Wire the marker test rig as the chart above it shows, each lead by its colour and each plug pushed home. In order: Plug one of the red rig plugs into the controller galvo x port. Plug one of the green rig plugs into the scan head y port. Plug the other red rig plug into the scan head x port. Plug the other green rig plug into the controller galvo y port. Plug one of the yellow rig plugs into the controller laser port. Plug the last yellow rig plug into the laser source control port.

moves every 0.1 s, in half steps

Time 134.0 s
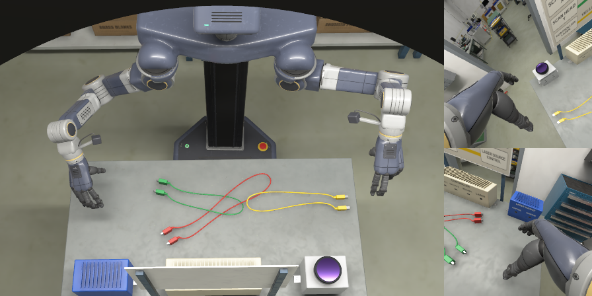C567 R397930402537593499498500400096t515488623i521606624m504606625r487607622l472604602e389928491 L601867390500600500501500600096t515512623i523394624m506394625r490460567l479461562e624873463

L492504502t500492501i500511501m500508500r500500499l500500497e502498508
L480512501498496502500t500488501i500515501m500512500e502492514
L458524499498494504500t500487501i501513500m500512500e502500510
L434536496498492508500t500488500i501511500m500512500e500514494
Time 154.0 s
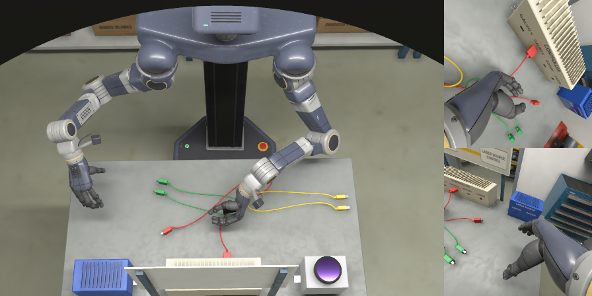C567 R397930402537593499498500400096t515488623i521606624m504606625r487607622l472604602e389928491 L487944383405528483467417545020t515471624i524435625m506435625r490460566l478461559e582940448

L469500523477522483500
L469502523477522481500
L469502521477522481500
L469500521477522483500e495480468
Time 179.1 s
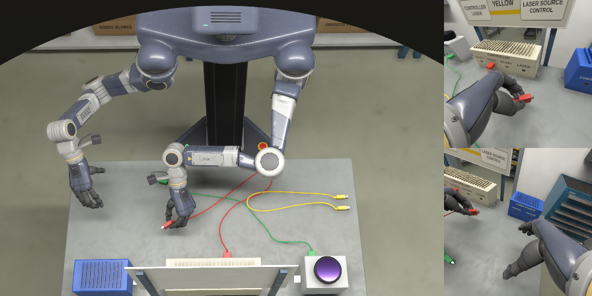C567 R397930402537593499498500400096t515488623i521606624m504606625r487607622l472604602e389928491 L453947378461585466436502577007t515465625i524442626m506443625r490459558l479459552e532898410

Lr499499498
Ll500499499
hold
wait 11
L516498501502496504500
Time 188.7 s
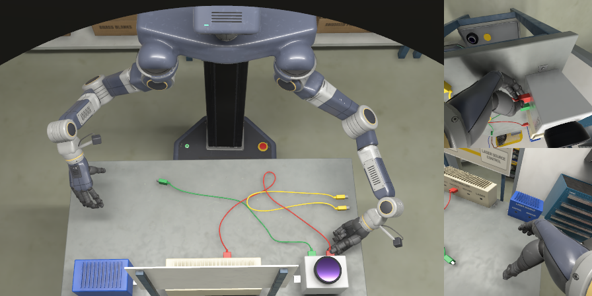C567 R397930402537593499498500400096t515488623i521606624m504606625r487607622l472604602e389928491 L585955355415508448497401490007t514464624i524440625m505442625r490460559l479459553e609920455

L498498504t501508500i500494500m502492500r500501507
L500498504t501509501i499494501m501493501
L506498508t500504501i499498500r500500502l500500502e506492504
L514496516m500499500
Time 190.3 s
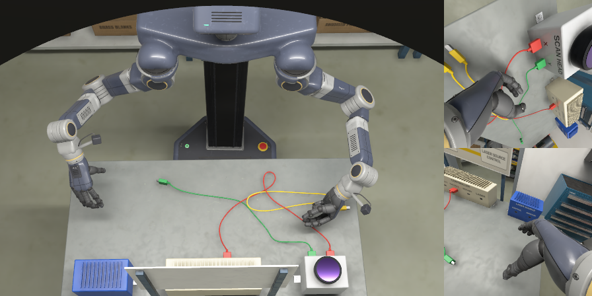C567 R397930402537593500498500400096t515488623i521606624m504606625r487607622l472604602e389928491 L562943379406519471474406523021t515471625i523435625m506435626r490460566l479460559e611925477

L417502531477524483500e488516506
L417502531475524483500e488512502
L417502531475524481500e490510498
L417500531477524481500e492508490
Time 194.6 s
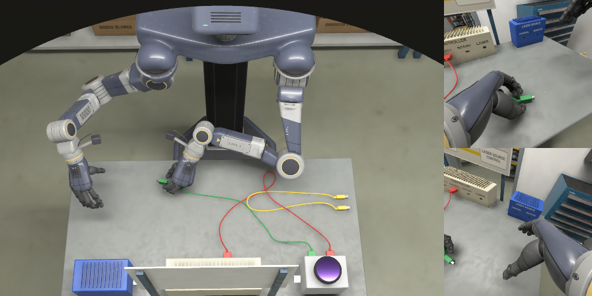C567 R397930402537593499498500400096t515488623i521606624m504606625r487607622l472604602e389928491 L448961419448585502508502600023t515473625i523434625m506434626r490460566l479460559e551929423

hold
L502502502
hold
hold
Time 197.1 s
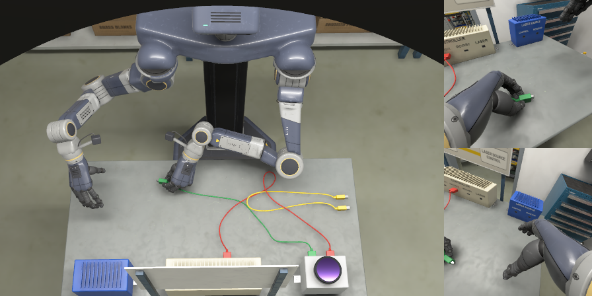C567 R397930402537593499498500400096t515488623i521606624m504606625r487607622l472604602e389928491 L447961419448585502508502600006t515465625i523443625m506444626r490459557l478459551e551929423

L504466502r499498499l500499499
L508446500e496478484
L510440500e495474480
L510450502
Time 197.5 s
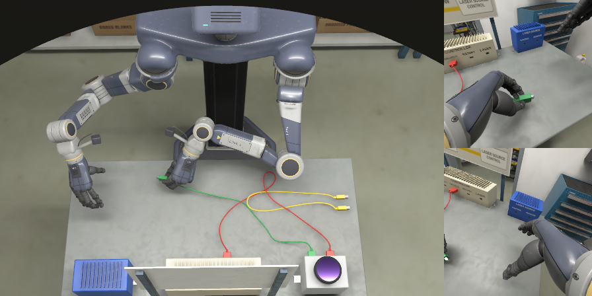C567 R397930402537593499498500400096t515488623i521606624m504606625r487607622l472604602e389928491 L448953418448585502508502600006t515465625i523443625m506444626r490457556l478458551e550925420

L508468502
hold
L502496502
hold
hold
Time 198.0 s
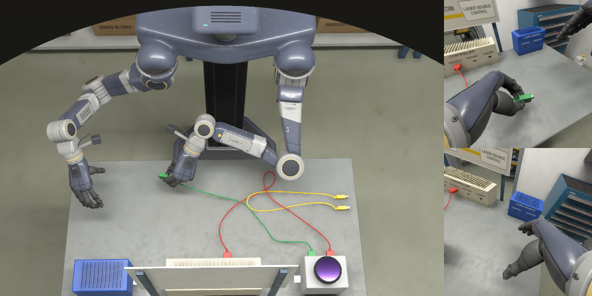C567 R397930402537593499498500400096t515488623i521606624m504606625r487607622l472604602e389928491 L449947418448585502508502600006t515465625i523443625m506444626r490457556l478458551e550924419

hold
L508500498502496502500
L516500492508492506500
L527498481514486512500
L537500475518482515500
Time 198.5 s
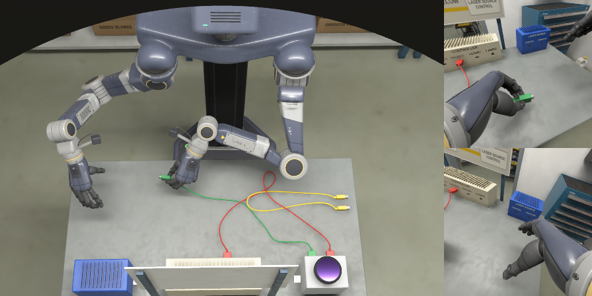C567 R396930402537593499498500400096t515488623i521606624m504606625r487607622l472604602e389928491 L452947416444583504502496600006t515465625i523443625m506444626r490457556l478458551e554927421

L543500473521478517500e553524524
L545500471523476519500e551522528
L545502471523476519500e549524534
L545502471523476517500
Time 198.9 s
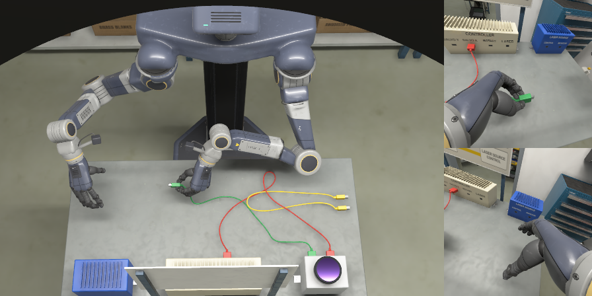C567 R397930402537593499498500400096t515488623i521606624m504606625r487607622l472604602e389928491 L461947409432573506487479597006t515465625i523443625m506444626r490457556l478458551e565932428

L545502471523476517500
L545500471523476519500
L543500471523476519500
L543502471523476519500e529518539
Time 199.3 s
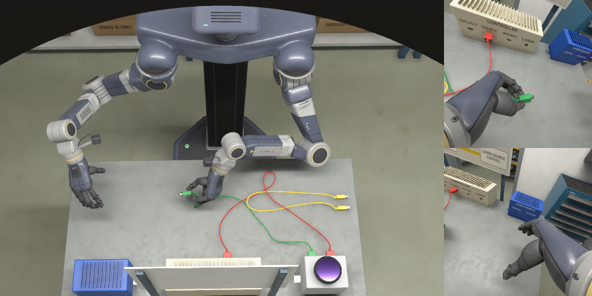C567 R397930402537593499498500400096t515488623i521606624m504606625r487607622l472604602e389928491 L470947403421561504474460588006t515465625i523443625m506444626r490457556l478458551e573938438

L545502473523476519500
L545502473523476517500
L543500473523476517500
L543502471523478517500
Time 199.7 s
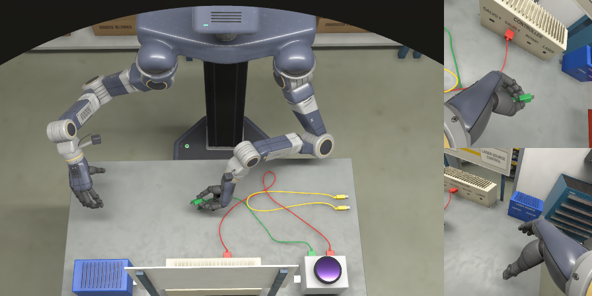C567 R397930402537593499498500400096t515488623i521606624m504606625r487607622l472604602e389928491 L479947396413549498466441574006t515465625i523443625m506444626r490457556l478458551e577942447

L543502471523478519500e511510532
L543502473523476519500e509510528
L545500473523476517500e505510526
L543500475523476517500e501508524
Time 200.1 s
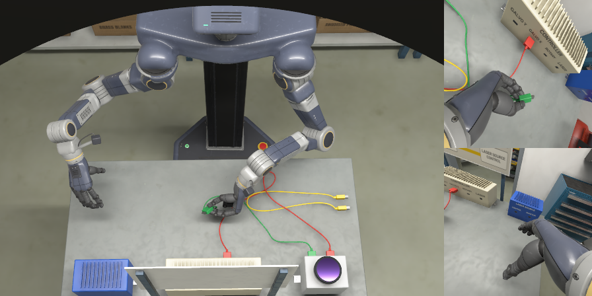C567 R397930402537593499498500400096t515488623i521606624m504606625r487607622l472604602e389928491 L488947389407536490464425556006t515465625i523443625m506444626r490457556l478458551e579945454

L541500473523476519500e501506520
L541502473523476519500
L543502473523476517500
L543500475523476517500
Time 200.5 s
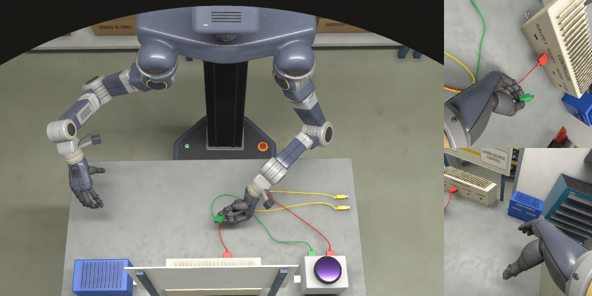C567 R397930402537593499498500400096t515488623i521606624m504606625r487607622l472604602e389928491 L497947382406526478468412535006t515465625i523443625m506444626r490457556l478458551e579946458

L541500475523476519500
L541500473523478519500
L541500473523478519500
L543500473523476517500
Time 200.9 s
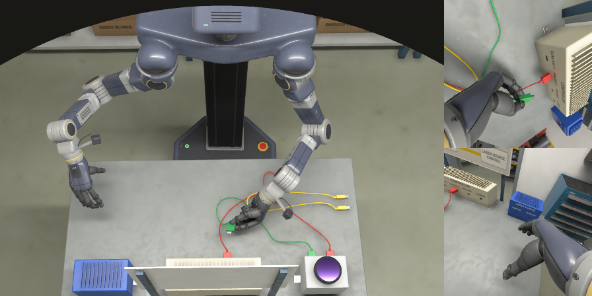C567 R397930402537593499498500400096t515488623i521606624m504606625r487607622l472604602e389928491 L506947376408517465477404514006t515465625i523443625m506444626r490457556l478458551e578947460

L541500475523476517500e508496496
L539500473523476519500e510496494
L535506471519480517500
L527514471514484512500
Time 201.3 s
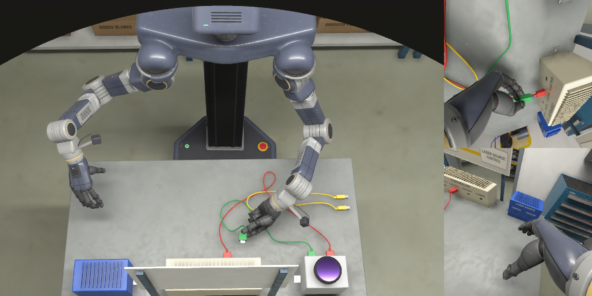C567 R397930402537593499498500400096t515488623i521606624m504606625r487607622l472604602e389928491 L515948369413511452490401495006t515465625i523443625m506444626r490457556l478458551e579946459

L517524471510490508500
L509530472504494504500
L505526478
L502518488500500500500
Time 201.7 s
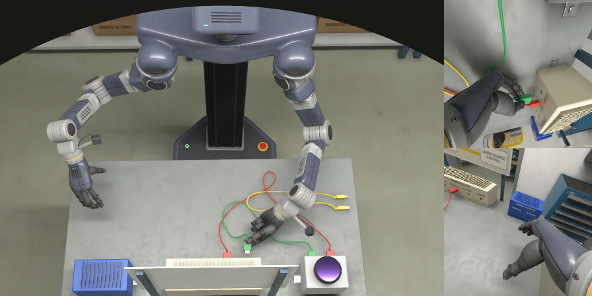C567 R397930402537593499498500400096t515488623i521606624m504606625r487607622l472604602e389928491 L517953362416511447494401490006t515465625i523443625m506444626r490457556l478458551e579946457

L502508496
hold
hold
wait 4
L500500496500500502500
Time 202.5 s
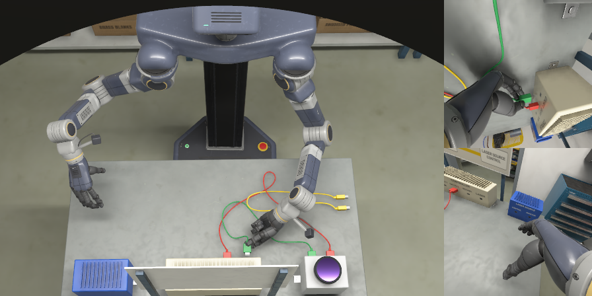C567 R397930402537593499498500400096t515488623i521606624m504606625r487607622l472604602e389928491 L517954362415511448494401489006t515465625i523443625m506444626r490457556l478458551e579946457

L500502488498502504500
L501502484498502506500
L503502484498502506500
L502500486
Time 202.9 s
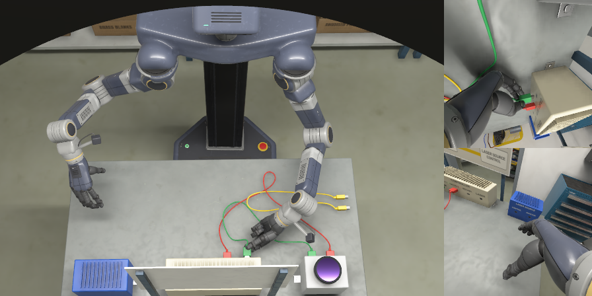C567 R397930402537593499498500400096t515488623i521606624m504606625r487607622l472604602e389928491 L517955358414507449498401490006t515465625i523443625m506444626r490457556l478458551e579945454

L500498490
L502498494
L502498494
hold
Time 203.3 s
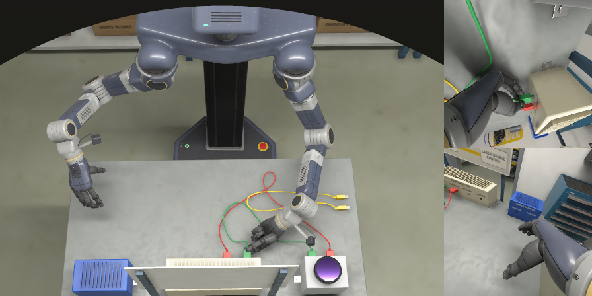C567 R397930403537593499498500400096t515488623i521606624m504606625r487607622l472604602e389928491 L517955357414507449498400490006t515465625i523443625m506444626r490457556l478458551e579944453

hold
hold
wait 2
Lt504472488i498514495m499514493r500500501l501500501
L502498496t505464482i497518492m498518490
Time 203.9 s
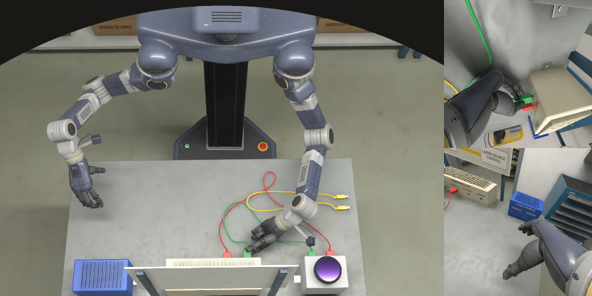C567 R397930403537593499498500400096t515488623i521606624m504606625r487607622l472604602e389928491 L517955356414507449498400490006t515465624i524443625m507444626r490457556l478458551e579944453

L504494492t505463482
L504490488r500500499
L505486484m496519490l500500499
L505484480
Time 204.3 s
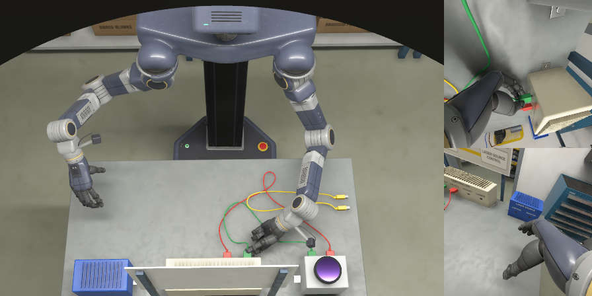C567 R397930403537593499498500400096t515488623i521606624m504606625r487607622l472604602e389928491 L517955356414508450497401489005t515464624i526443625m508444626r490457556l478458551e580943451

L503484478
L503486476
L503490476
L505490476e508488486
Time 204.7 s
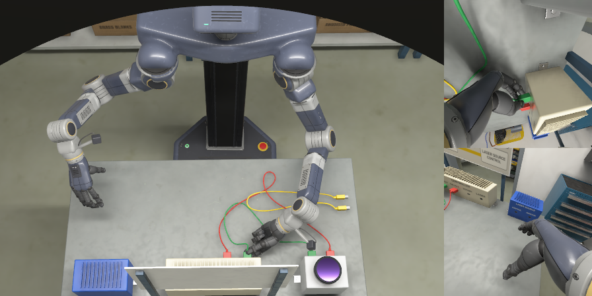C567 R397930403537593499498500400096t515488623i521606624m504606625r487607622l472604602e389928491 L517954354413508451497401488005t514463624i525442625m505443626r490457556l478458551e580942449

L505490476
L503492478
L502496488
L500500498
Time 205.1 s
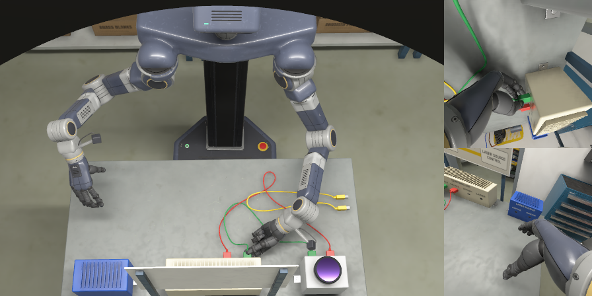C567 R397930403537593499498500400096t515488623i521606624m504606625r487607622l472604602e389928491 L517955354414508450497401489005t513463624i526443625m505443626r490457556l478458551e581942449

L500500500
hold
hold
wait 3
L500498500t505468484i495517493m500517490r500500501l500500501
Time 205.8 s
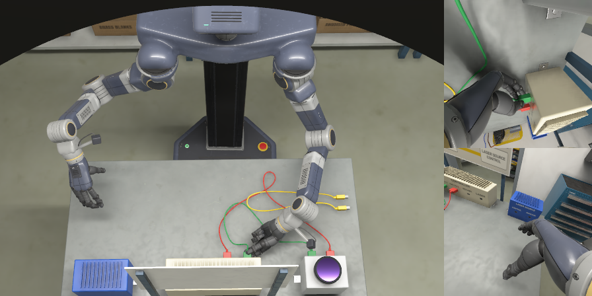C567 R397930403537593499498500400096t515488623i521606624m504606625r487607622l472604602e389928491 L517955354414507449498401490005t514463624i526443625m505444626r490457556l478458551e580942450

Lt503482493i497508497m500507495r500501504l501501503
L500498502t502501499i499498499m502496498r500502508l501502507
L502498504t501507500i498493500m503492500r500501506l501502507
L502498504t501508500i499493500m502492500r500500502
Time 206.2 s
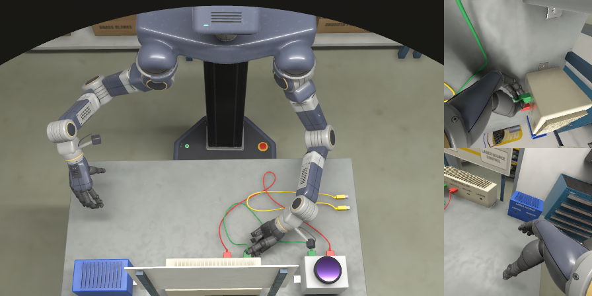C567 R397930402537593499498500400096t515488623i521606624m504606625r487607622l472604602e389928491 L517955354414507449498400491011t515466624i525439625m506440625r490459563l479460557e580943451

L502498506t501507500i499495500r500500502l500501502
L508498510t500503500i500499500m500499500r500500502
L514496514t500500501l500500501
L523490523t500499500r500501501
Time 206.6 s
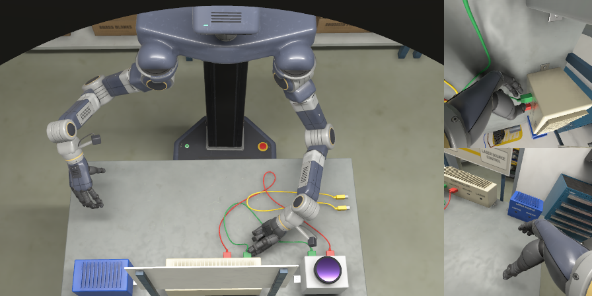C567 R397930402537593499498500400096t515488623i521606624m504606625r487607622l472604602e389928491 L519954356414507449498400491022t515472624i524435625m506435625r490459565l478461559e580943453

L529482535t500499500r500501501
L527466543
L521452547500502500500
L521448545496506496500e516498515
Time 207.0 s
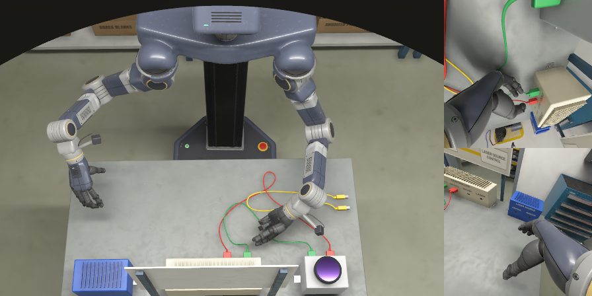C567 R397930403537593499498500400096t515488623i521606624m504606625r487607622l472604602e389928491 L524947365414507449498400491021t515471624i524435625m506435625r490460566l478461560e581946459

L525452537490512490500
L531468529486518486500
L539482521483522483500
L543490517481524481500
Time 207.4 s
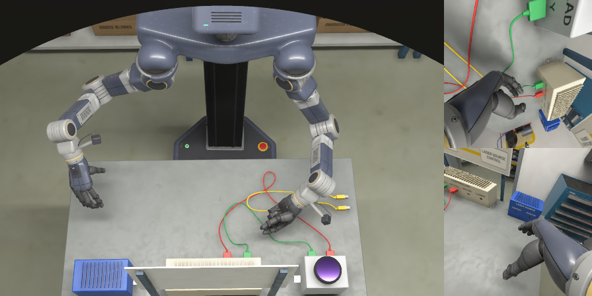C567 R397930402537593499498500400096t515488623i521606624m504606625r487607622l472604602e389928491 L530940371410512459487401501021t515471624i524435625m506435625r490460566l478461560e586944461

L544490515479524481500
L544490515479524481500
L545490517479524479500
L543492517479524479500
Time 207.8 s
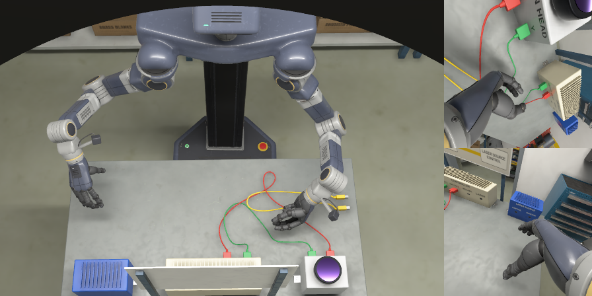C567 R397930402537593499498500400096t515488623i521606624m504606625r487607622l472604602e389928491 L540939375406521473473406520021t515471624i524435625m506435625r490460566l478461560e590941462

L543490517479524481500e526484509
L543490517479524481500e526484511
L543490517479522481500e522486509
L541490517479522481500
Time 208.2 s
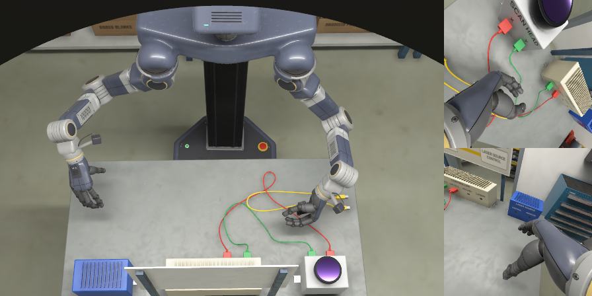C567 R397930402537593499498500400096t515488623i521606624m504606625r487607622l472604602e389928491 L549938379406532486465415539021t515471624i524435625m506435625r490460566l478461560e595938464

L543490517479524479500
L543492517481524479500
L543490517481524481500
L541490517479524481500
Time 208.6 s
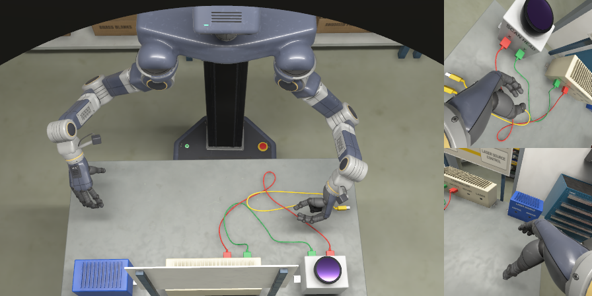C567 R397930402537593499498500400096t515488623i521606624m504606625r487607622l472604602e389928491 L559936383411546497461428558021t515471624i524435625m506435625r490460566l478461560e600936467

L541490517479522479500
L541490517479522479500
L541490519479524481500e517486519
L541490519479524481500e517486519
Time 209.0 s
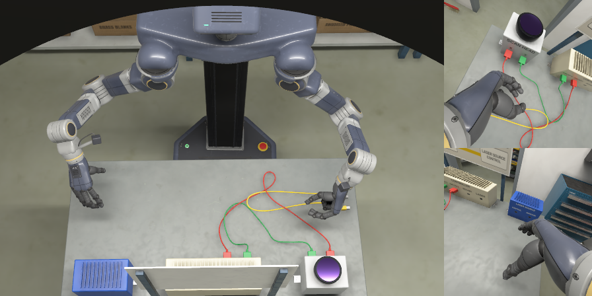C567 R397930402537593499498500400096t515488623i521606624m504606625r487607622l472604602e389928491 L568935387420560504463445575021t515471624i524435625m506435625r490460566l478461560e603933470

L541490519479524481500e515490518
L539492519479524481500
L539490519479522479500
L539490519479522479500
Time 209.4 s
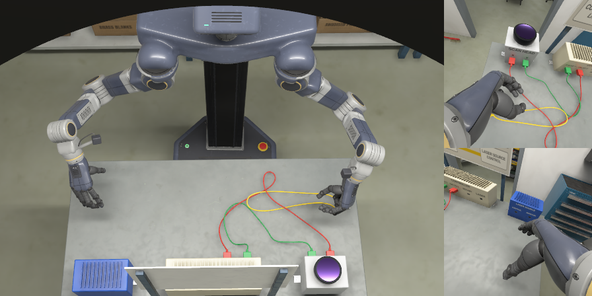C567 R397930402537593499498500400096t515488623i521606624m504606625r487607622l472604602e389928491 L577933391431572507470463588021t515471624i524435625m506435625r490460566l478461560e605932475

L541490519481524481500
L541492519481524481500
L541492519479524481500
L539492521479524479500
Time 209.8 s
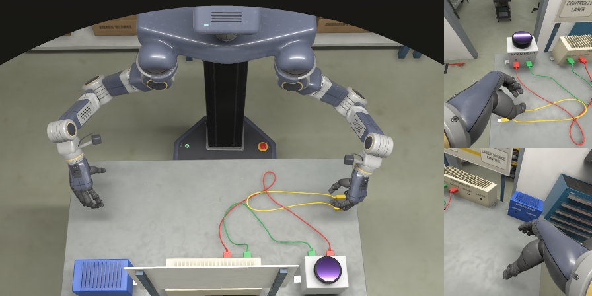C567 R397930402537593499498500400096t515488623i521606624m504606625r487607622l472604602e389928491 L586932395445583507482480596021t515471624i524435625m506435625r490460566l478461560e606931479

L539490521479522479500
L537490519481522481500e505494524
L535492517483520483500e505494522
L526496515488516486500
